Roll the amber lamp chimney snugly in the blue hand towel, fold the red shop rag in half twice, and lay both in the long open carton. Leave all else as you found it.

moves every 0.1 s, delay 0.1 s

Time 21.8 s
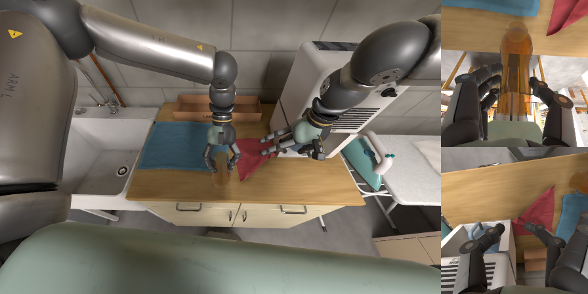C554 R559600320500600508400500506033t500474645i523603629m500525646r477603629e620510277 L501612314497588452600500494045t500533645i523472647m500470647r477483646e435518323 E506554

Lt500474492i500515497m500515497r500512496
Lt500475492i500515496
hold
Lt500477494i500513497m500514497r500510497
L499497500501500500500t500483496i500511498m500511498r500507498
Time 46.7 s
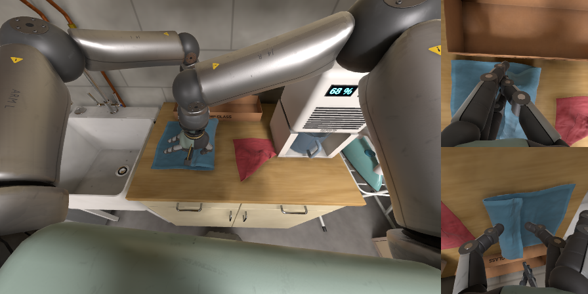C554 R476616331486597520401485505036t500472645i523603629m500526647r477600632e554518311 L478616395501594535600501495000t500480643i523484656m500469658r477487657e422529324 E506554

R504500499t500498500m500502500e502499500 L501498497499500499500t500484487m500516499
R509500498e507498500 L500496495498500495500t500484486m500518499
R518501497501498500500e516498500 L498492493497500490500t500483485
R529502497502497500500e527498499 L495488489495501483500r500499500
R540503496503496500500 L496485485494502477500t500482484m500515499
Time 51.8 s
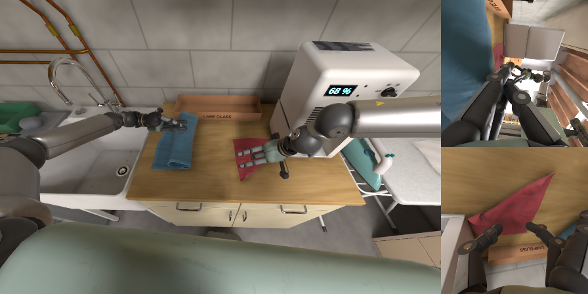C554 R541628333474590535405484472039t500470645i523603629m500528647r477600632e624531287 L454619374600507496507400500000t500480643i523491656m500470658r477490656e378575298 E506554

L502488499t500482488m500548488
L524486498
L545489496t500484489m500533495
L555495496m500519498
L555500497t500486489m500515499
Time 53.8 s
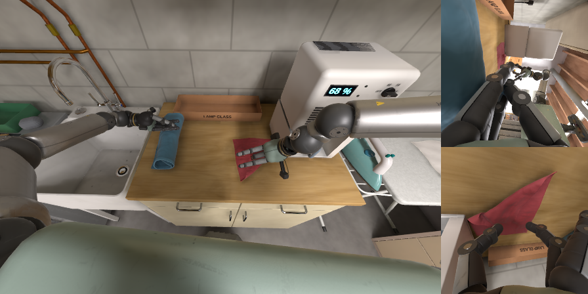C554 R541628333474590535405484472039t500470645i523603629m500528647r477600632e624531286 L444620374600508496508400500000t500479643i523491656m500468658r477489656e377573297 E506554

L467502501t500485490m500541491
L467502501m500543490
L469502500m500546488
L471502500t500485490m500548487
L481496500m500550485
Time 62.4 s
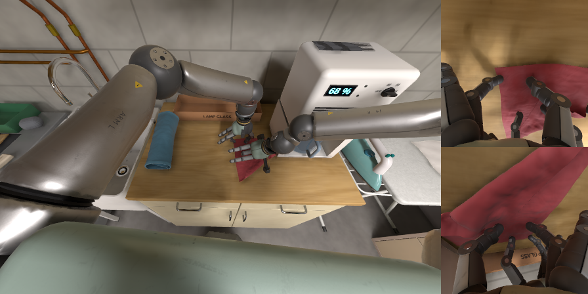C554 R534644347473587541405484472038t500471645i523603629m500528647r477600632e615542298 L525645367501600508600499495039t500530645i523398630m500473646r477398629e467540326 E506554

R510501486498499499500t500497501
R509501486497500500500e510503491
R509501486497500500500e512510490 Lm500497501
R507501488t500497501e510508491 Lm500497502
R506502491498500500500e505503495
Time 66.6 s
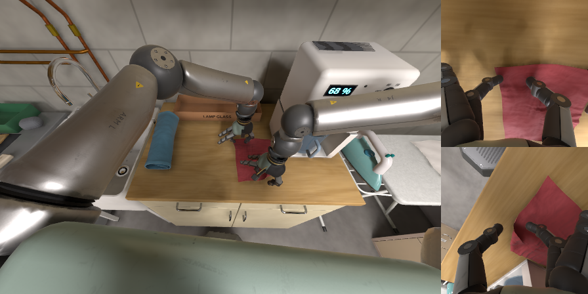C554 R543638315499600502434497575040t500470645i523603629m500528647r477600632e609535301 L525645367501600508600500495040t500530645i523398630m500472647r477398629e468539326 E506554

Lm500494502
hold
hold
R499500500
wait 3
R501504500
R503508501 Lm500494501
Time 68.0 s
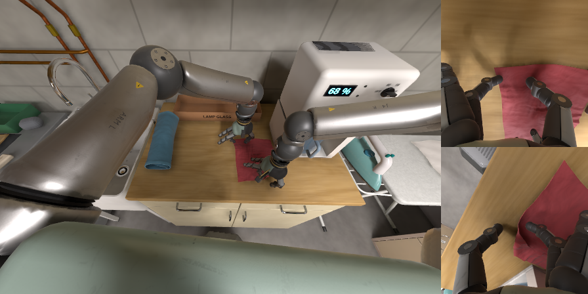C554 R548645315498600502433497575040t500470645i523603629m500528647r477600632e612539300 L525645367501600508600500494040t500530644i523398630m500472646r477398629e467540325 E506554

R514501500 L498505498t500496500i500501500m500506500r500502502
R515500500 Lt500491498i500503503m500513497r500504504
R515500499 Lt500488497i500506505m500518495r500506505
R515500499 Lt500490498i500507505m500513497r500506505
R515501499 Lt500494500i500507505m500504500r500506505
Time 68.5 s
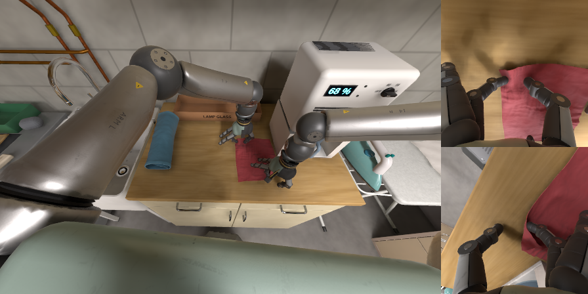C554 R556646315498600502433497575039t500471645i523603629m500528647r477600632e618540294 L526646367502600507600499494021t500524643i523403634m500485643r477402633e467540326 E506554

R515501499 Li500507505m500498502r500506505
R515501498 Li500506504m500496502r500507505
R514501497t500498501 Lt500499501i500503502m500497502r500504503
R513501495 Lt500500501i500499499m500496502r500499499
R513502495t500497501e509499489 Li500497498r500498498
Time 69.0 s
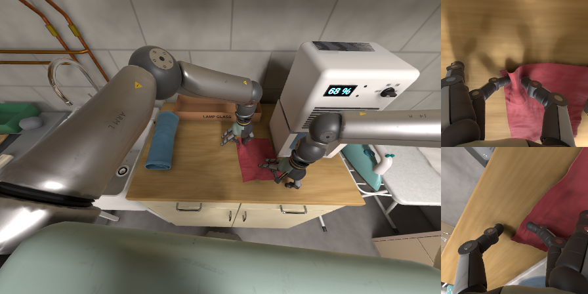C554 R564646315498600502433497575039t500472645i523603629m500528647r477600632e625541288 L526646367502600507600498494019t500521643i523412640m500485644r477409639e467540326 E506554

R512502494 Lt500500501i500496497r500496497
R512503494t500496501 Li500495496m500496501
R510503495t500495501 Lt500500501i500495496m500496502r500496497
R507501496m500497499 Li500495496r500497498
R502498498t500494501m500495499 Lt500500501i500496497r500497497
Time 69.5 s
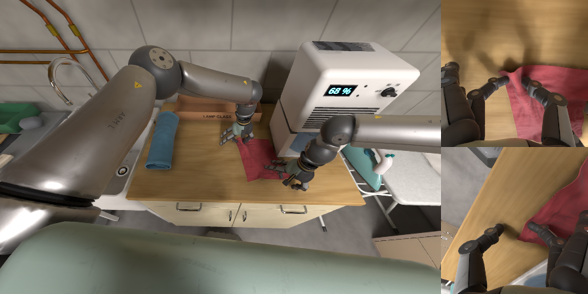C554 R571645313498600502433497575041t500472645i523603629m500531647r477600632e630540281 L526645367502600507600498494021t500522644i523405635m500483645r477404635e467540326 E506554

R496490502m500495499 Li500496497
R491482505t500498500m500499500 Lr500497497
R491481505t500501500
R493486503t500502500
R496492501 Li500499499
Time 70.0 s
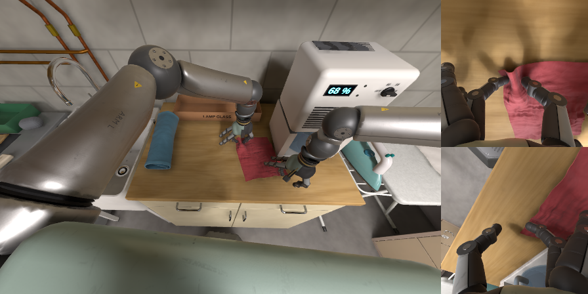C554 R568639314498600502433497575041t500468645i523603629m500527646r477600632e628537282 L525645367502600507600499494020t500521644i523401632m500483645r477404635e466540326 E506554

R498497500m500501500
Li500499499
hold
Rm500501500
R497499500500497500500 Lt500503501i500499499m500495501r500493494
R494499501500492499500 L496504498t500507501i500498498m500491502
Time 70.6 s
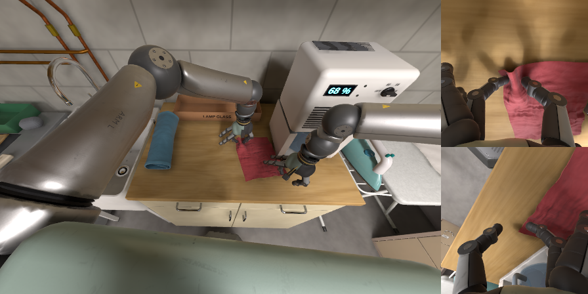C554 R567638315498600502433497574041t500469645i523603629m500528646r477600632e628536282 L525645367502600507600499494020t500521644i523400631m500483645r477403634e466540326 E506554

R490499503501486499500 L495504498t500509501i500497498m500488502
R486498505501480499500e490494512 L494504498t500509501m500488502r500498498
R484497505501477499500e488492513 L495504498t500509501m500488502
R484497505502476499500 L495504498t500509501m500488502
R485498505502475499500 L495503498t500508501m500488502
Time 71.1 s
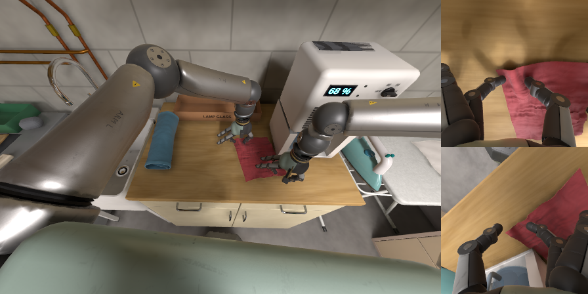C554 R561637317499600504410497544041t500469645i523603629m500528646r477600632e622534289 L524645367501600508600499494035t500529644i523397629m500476645r477398630e465539326 E506554

R485498505501475499500 L496501499t500507501m500488502
R484497505501475499500 L497494499m500489502
R484497505502476499500 L499487500
R484497504502477499500e486495511 L505483500500497500500t500497499m500506499
R485497503501479499500e485495511 L512484500501495500500t500488497i500503502m500521495r500504504
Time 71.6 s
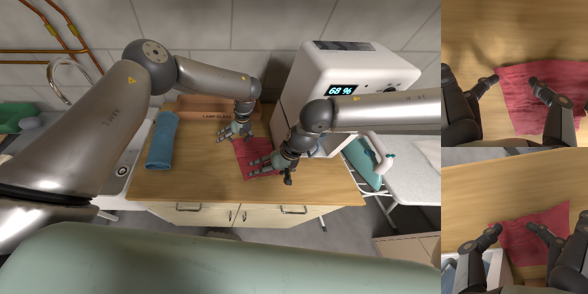C554 R553636320499600506400499499041t500469645i523603629m500528646r477600632e616532294 L524641367501600507600499496052t500534645i523397629m500465647r477398629e466537325 E506554

R489498502501484499500e490496508 L519488501502492500500t500497500i500501500m500503500r500499500
R493499501501489499500 L524492502502490501500t500499500i500499499m500501500
L525495502503489501500m500493502
R498499500 L524496502503489500500e532516488
L518496501502492500500e525516490
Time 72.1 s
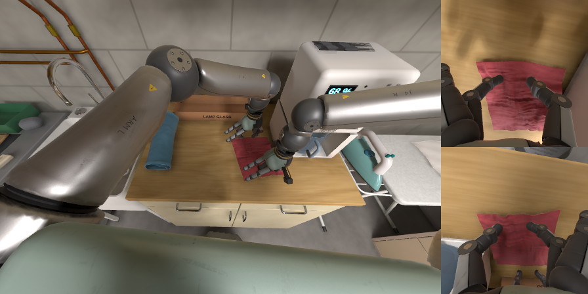C554 R549636321499600507402500481041t500469645i523603629m500528646r477600632e612531296 L537637369498599511599500514041t500530644i523397629m500472647r477398630e479540320 E506554

R498499499500500500500 L510497500501495500500e518511492
L503498500
hold
L499500498
hold
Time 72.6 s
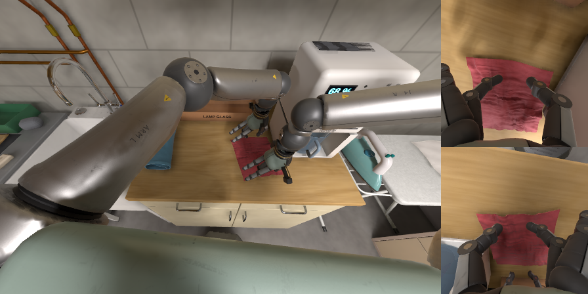C554 R549636321499600507402500481041t500469645i523603629m500528646r477600632e612531297 L540637369498599512598500519042t500530644i523397629m500471647r477398630e483542319 E506554

hold
hold
hold
R499499498
hold
hold
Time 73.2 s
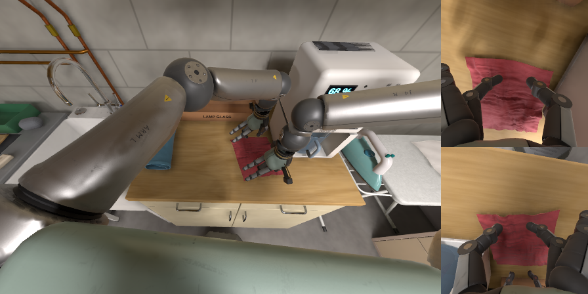C554 R549636321499600507402500481041t500469645i523603629m500528646r477600632e612531296 L540637369498599512598500519042t500530644i523397629m500471647r477398630e484542318 E506554

hold
R498503501 L496505502
R496508503 L493511505501500499500
R494514506501500499500 L493516505501500498500
R493517507501500498500 L493518504
R494516504 L496515501500500499500
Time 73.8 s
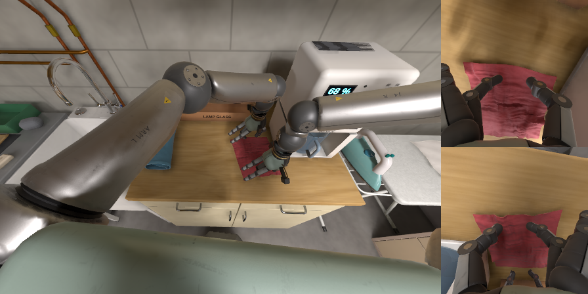C554 R548640323499600507402501481041t500469645i523603629m500528646r477600632e610533299 L538641371499599513598499519042t500530644i523397629m500471647r477398630e482545320 E506554

R497514501 L498510499
R499510499 L499504498
R500507499 L500504498
R500504500m500501501
hold
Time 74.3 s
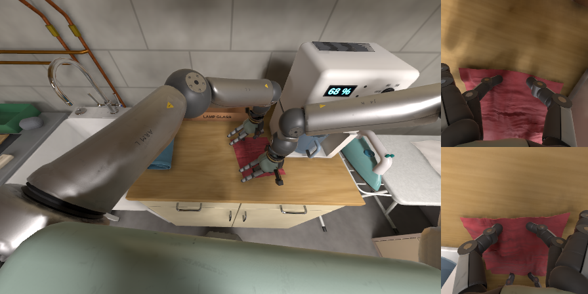C554 R547646324500600508402502481041t500469645i523603629m500528646r477600632e608537302 L538645373499599513598498519041t500530644i523397629m500471646r477398630e482548320 E506554

hold
Rt500504500m500499501r500503497 Lt500497501m500502501
Rt500506500m500497501 Lt500496501m500504501
Lt500496500
Rt500506500 Lt500495500
Rt500506500m500496501 Lt500494500m500504501
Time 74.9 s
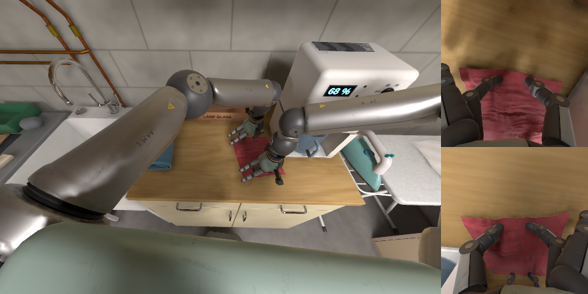C554 R547646325500600508402502481037t500473645i523603629m500527646r477599632e608537302 L538645373499599513598499519038t500528645i523397629m500472646r477398630e483548320 E506554

Rt500506500 Lm500504500
Rt500506500 Lt500495500m500505500
Rt500506500m500496501 Lt500495500
Rt500506500 Lt500495500
Rt500506499m500496500 Lt500495500m500504501
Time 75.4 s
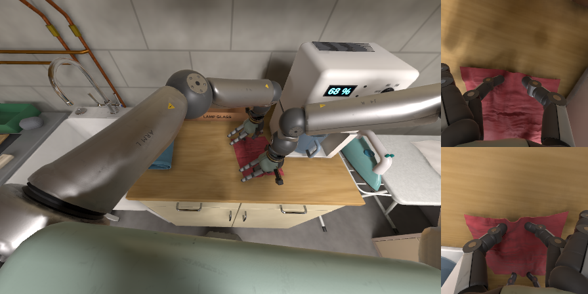C554 R547646325500600508402501481029t500478645i523603629m500525646r477599632e608537302 L538645373499599513598498519029t500522645i523397629m500475646r477398630e483548320 E506554

Rt500506499m500495500 Lt500495500m500504501
Rt500506499 Lt500495500
Rt500505500 Lt500495500m500504500
Rt500504500m500496500 Lt500495500m500505500
Rt500504501m500496501 Lt500495500
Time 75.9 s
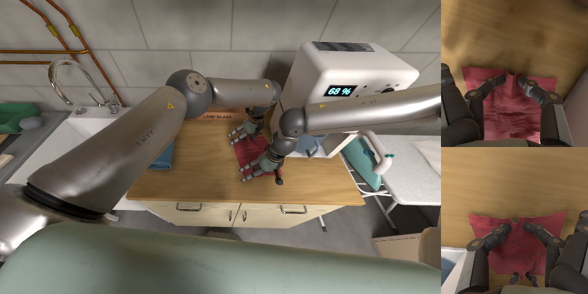C554 R547646325500600508402501481018t500486645i523603629m500522646r477599632e608537302 L538645373500599513598498519019t500515645i523397629m500478646r477398630e483548320 E506554

R501504499t500504501 Lt500495500m500504500
Rt500504501m500497501 Lt500495500m500504500
Rt500505500m500496500 Lt500495500m500504500
Rt500506500m500495500 Lt500495500
Rm500495500 Lt500495500m500504501
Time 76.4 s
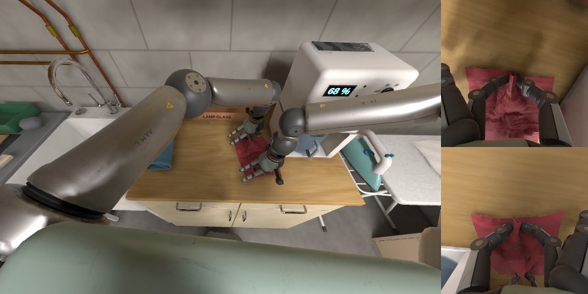C554 R547646325501600508402502482009t500490645i523603629m500517646r477599632e608537302 L538645373500599513598497519008t500510645i523397629m500484646r477398630e482548320 E506554

Rt500506499m500496500 Lt500495500m500504501
Rt500506499m500496500 Lt500495500m500504500
Rt500505500m500496500 Lt500495500m500505500
Rt500505500m500496500 Lm500505500
Rt500502500m500496500 Lt500499500
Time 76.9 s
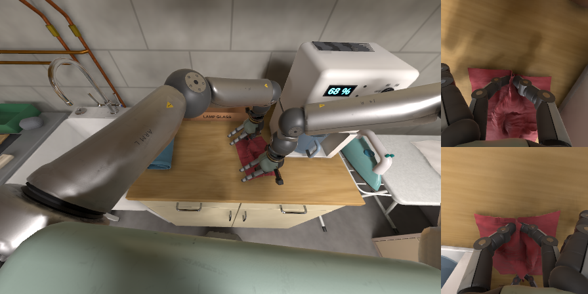C554 R547646325501600508402502481001t500495645i523603629m500513647r477599632e608537303 L538645373500599513598498519000t500506645i523397629m500488647r477398630e482548321 E506554

Rt500499500m500495500 Lt500496498i500501501m500506498
Rt500502499m500498499 Lt500487494i500504504m500518492r500502501
Rt500509496i500497502m500488495r500502498 Lt500480489i500506505m500529484r500505504
Rt500517491i500494505m500477488r500499501 Lt500478487i500506505m500532481r500507506
Rt500522488i500494505m500470483r500496503 Li500506505m500532482r500506505
R499501498i500494505r500494504 L498501498i500506505r500504503
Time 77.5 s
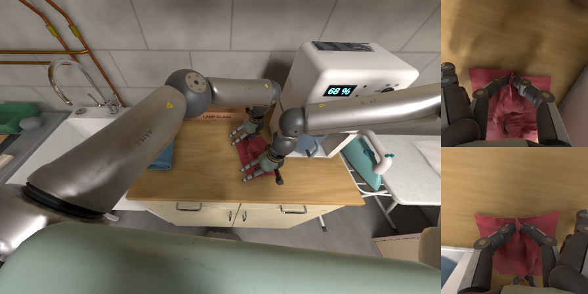C554 R547646325501600508402502481000t500494645i523599632m500512646r477597634e608537302 L538645373500599513598498519000t500505645i523403634m500488647r477406636e482548320 E506554

R498495498i500494505r500494504 L497495498i500506505r500504503
R498486499i500493505r500493504 L497486498i500506504
R497475499i500493504r500493504e499483496 L497475499i500504503
R496474497i500493504r500493504 L497473498t500484492i500503502m500524488r500502501
R496479498i500493504r500493504 L496478497t500489495i500504502m500516493
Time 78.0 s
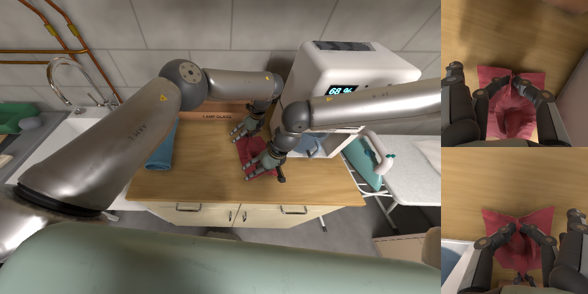C554 R546637324500600508402502481000t500495645i523588639m500512646r477587640e608531300 L538637372500599513598498519000t500505645i523410640m500488647r477411640e480542320 E506554

R497487499i500493504r500493504 L496488498i500502501
Ri500493504r500493504 L498495500i500502501r500503501
R499499500i500493503 Li500504502r500504502
Lr500505503
Lr500505503
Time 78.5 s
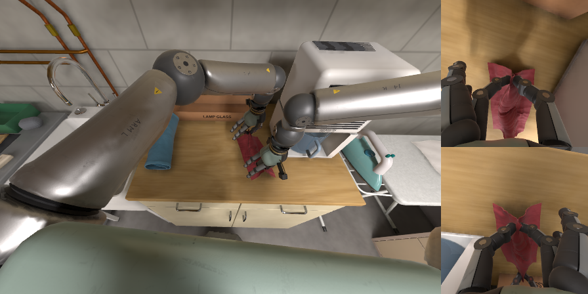C554 R546634324500600508402502481000t500495645i523580644m500512646r477579645e608529299 L537634372500599512598498519000t500505645i523415642m500488647r477415642e479540320 E506554

Li500503502
R496498499500501500500 L498496499500502500500i500503501r500502501
R493494498500503500500 L498490499500506500500
R486489497500507499500 L496482500500511500500i500501500
R478482495500512499500 L494473501500516499500i500503501r500501500
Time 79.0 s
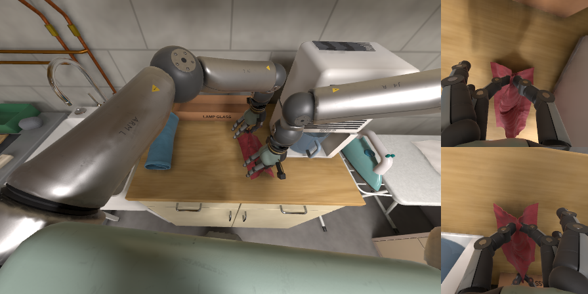C554 R544633323501600508401502485000t500495645i523578645m500512646r477578645e607529300 L537631372500599512599498512000t500505645i523420644m500488647r477419644e478538320 E506554

R472479494500513500500 L487473501500514499500
R470479495500512500500 L480478501500509500500r500501500
R471482497500509500500e475488509 L476486500500504500500r500502501
R472485499e474486507 L474490500500501499500r500502501
R472489500500502500500e471484506 L474498500499500498500
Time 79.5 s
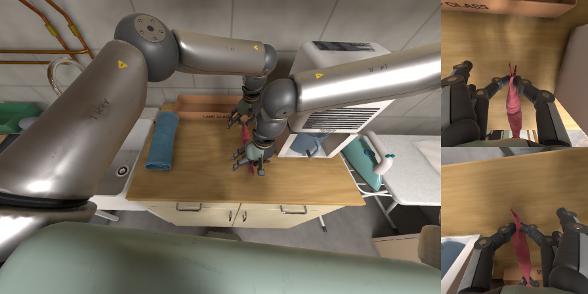C554 R530623322503600507400502505000t500495645i523578645m500512646r477578645e596523305 L529620373503599512600498494000t500505645i523422645m500488647r477421645e468528322 E506554

R473494500500501499500e469485506 L476508500499500496500e468507510
R475501500500500497500e467494509 L476517500499500494500
R478511500500499496500e465505512 L474521500500500492500
R477518501500500494500 L473522500500500492500
R475521501500500493500 L472521500500500493500
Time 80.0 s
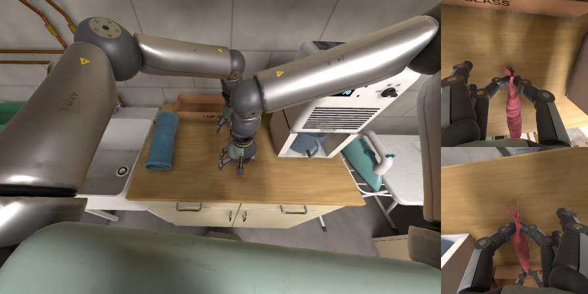C554 R517624322508599507400507505000t500495645i523578645m500512646r477578645e578518309 L516627374513598512599487494000t500505645i523422645m500488647r477422645e449530327 E506554

R473521500500500493500 L472520499500500494500
R473521500500500494500e449510505 L473519499499500496500
R474519500500500495500e453509502 L476516500500500497500
R476517500500500496500 L478513499
R478515500500500498500 L482510499
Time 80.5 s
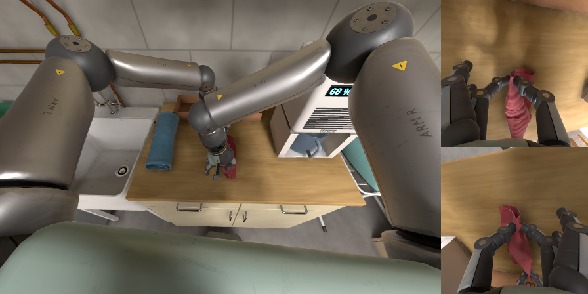C554 R504635323520598506402519506000t500495645i523578645m500512646r477578645e553524313 L502637375522597511598479494000t500505645i523422645m500488647r477422645e430537328 E506554

R480513500500500499500 L488506500
R485509500 L495503500
R490505500 L499500499
R495502499
hold
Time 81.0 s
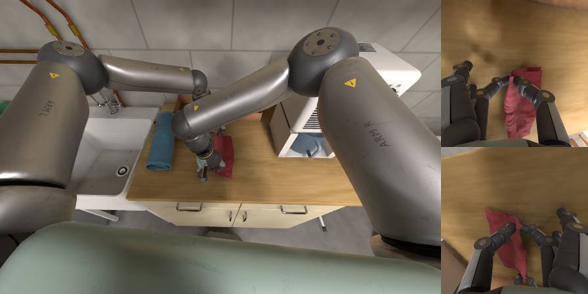C554 R495641323522597506402521506000t500495645i523578645m500512646r477578645e541530313 L497640375522597511598479494000t500505645i523422645m500488647r477422645e426538327 E506554

hold
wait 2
R502499499
L502499499
R502499499
hold
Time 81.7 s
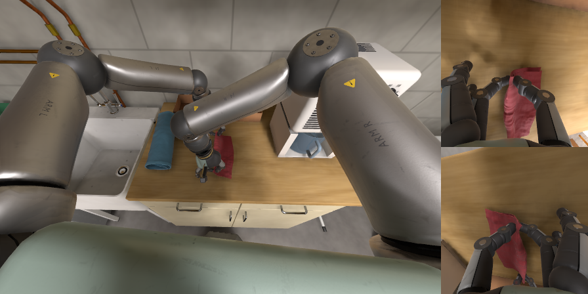C554 R495641323521598506402521506000t500495645i523578645m500512646r477578645e540530313 L497640375522597511598479494000t500505645i523422645m500488647r477422645e426538327 E506554

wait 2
Rt500517490i500502499m500474485r500502499 Lt500492496i500498499m500513494r500498499
R500500499t500499497i500512494m500491495r500511494 L500500499t500507499i500488494m500500498r500489494
R498500499t500479500i500516491m500512500r500518489 L499500499t500522500i500482490m500485500r500481488
R497499499t500472501i500519488m500520501r500517490 L497499499t500527500i500483490m500480500r500484490
R497499499t500471501i500515489m500524502r500513491 L496499499t500524500i500487491m500480501r500487491
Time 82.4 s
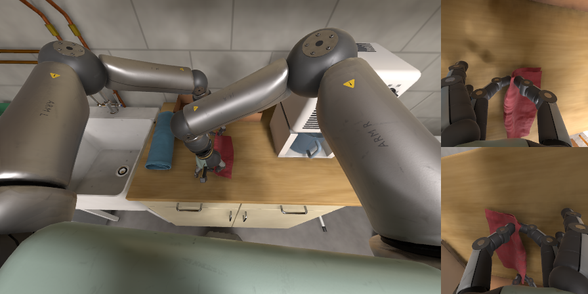C554 R494641324521598506402521506009t500487644i523589639m500514645r477590639e540530313 L497640375522597511598479494015t500515645i523410639m500483646r477409638e425538327 E506554

R497499499t500483500i500511492m500514501r500510492 L497499499i500491492m500489500r500491493
R497499499t500493499i500505496 L497499499t500507500m500496500
R497499499i500502498 L497499499
R497500499 L497499499t500501500i500496496
R497499499 L497498499i500496496r500499499
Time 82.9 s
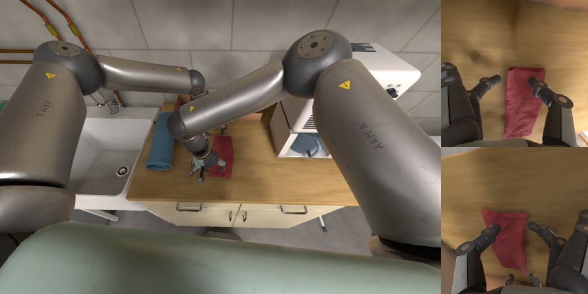C554 R492641324521598506402521506048t500466645i523602630m500532647r477602630e538531313 L495640375522597511598479494048t500533645i523402633m500468647r477398630e424538327 E506554

R496498499 L496497499
R495496500 L494496499
R493492499 L491492499500500501500
R492487499501499502500 L490486499500500502500i500496496
R497480498503499505500 L491477499502500506500
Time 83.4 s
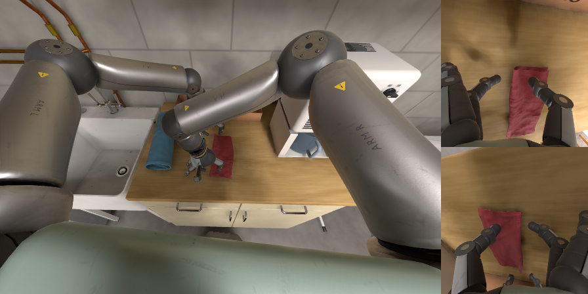C554 R489639324521598506402521505048t500466645i523602629m500532647r477603629e536529312 L491638375521597511598480494048t500534645i523402633m500468647r477397629e421536325 E506554

R504473497505500508500e526479500 L493470499503499510500
R510468496506500511500e538475499 L497468497503497512500i500494494
R516468495506500511500 L498471495503495512500
R525474496505500508500 L497479492503489510500
R533482497503499506500 L495487488503482507500i500496496
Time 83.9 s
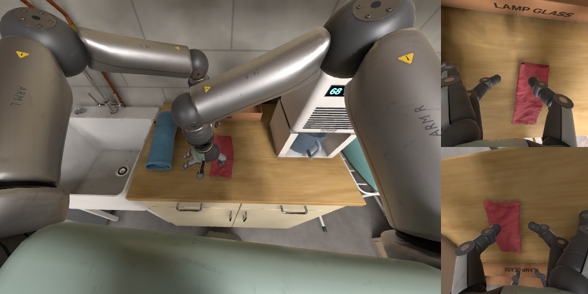C554 R491625323507599515400506506048t500466645i523602629m500532647r477603629e551519312 L487624375504599517600496498048t500534645i523401633m500468647r477397629e426526324 E506554

R542491497 L495494485503477505500
R550496497 L496497484504474504500e514496501
R553498496 L497499483503474504500e519491499
R554498495 L497498483503474504500e520490498
R554498495 L496498483503474504500i500496496e521490498
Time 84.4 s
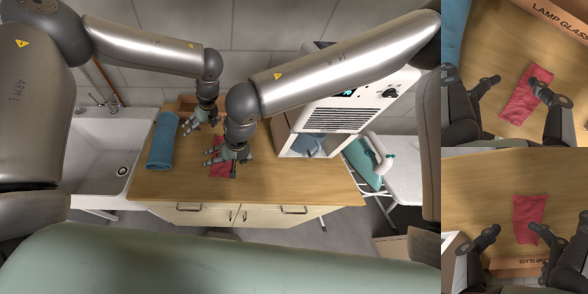C554 R517620322501598518400500505048t500466645i523602629m500532647r477603629e585515306 L484621367485597520590505544048t500534645i523402633m500468647r477397629e435520323 E506554

R552498496 L496499483503474504500e521491498
R552498496 L495498484503474504500e522491497
R552498496 L495499484503473503500e521493497
R552499495499501500500 L495498484503473503500i500496496e521492496
R552499494498501500500 L495498484503474504500e520495497
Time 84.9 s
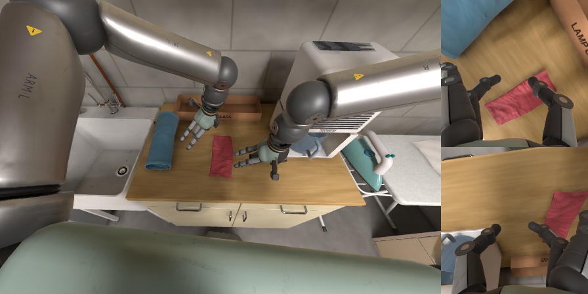C554 R546619320500598517400500505048t500466645i523602629m500532647r477603629e613518291 L481620359470594515557505582048t500534645i523402633m500468647r477397629e445514322 E506554

R550499494498500499500 L495498484503474504500e519495496
R546499494498500499500 L494499484503474503500e516497497
R533499495 L494499485503475503500i500496496e515496496
R520499497 L494499486503476503500e513498497
R508499499 L495499490502482502500e509500499
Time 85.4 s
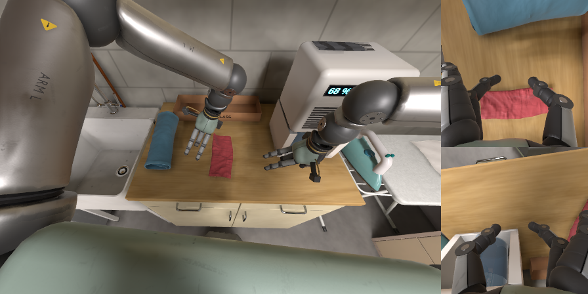C554 R569619318500599515400499506048t500466645i523602629m500532647r477603629e629523274 L477620351459591503512502599048t500534645i523402633m500468647r477397629e452512320 E506554

L496499493501489502500e506500499
R499499499 L497499497501495501500i500496496e505500499
hold
hold
R499499499
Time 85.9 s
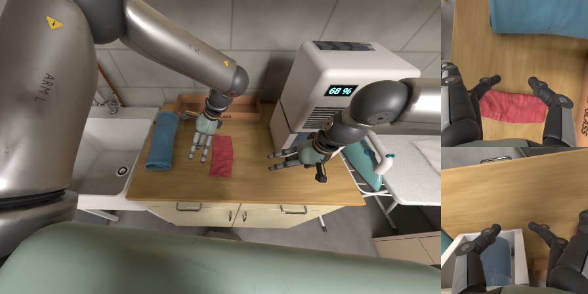C554 R570619318501599515400500506048t500466645i523602629m500532647r477603629e630523273 L477619348457590499497500600048t500534645i523403634m500468647r477397629e454511319 E506554

Li500496496
hold
R497499500 L498500499
L497500499
R497499499 Li500496497
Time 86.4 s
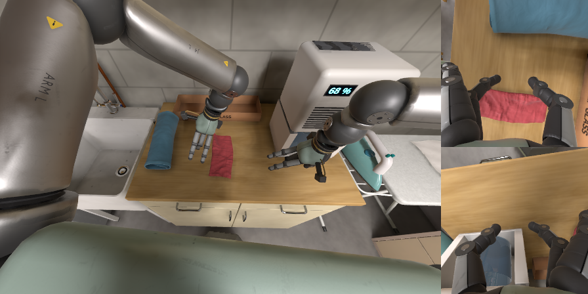C554 R570619318501599515400500506048t500466645i523602629m500532647r477603629e629523274 L476620348457590499498500600048t500534645i523403634m500468647r477397629e453511319 E506554

hold
hold
Li500496496
B500498498
Li500496497 B501489487
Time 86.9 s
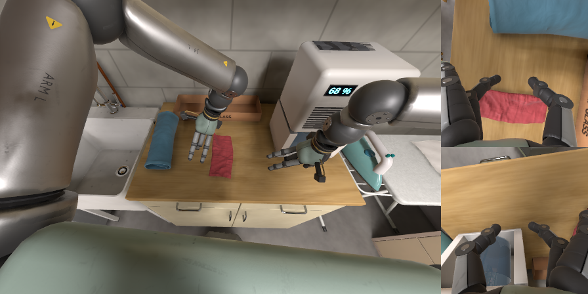C554 R570619318501599515400500506048t500466645i523602629m500532647r477603629e629523274 L476620348457591499498500600048t500534645i523401632m500468647r477397629e454511319 E506554

B503478474
L504499498 B503473469
Li500499499 B502478476
hold
hold
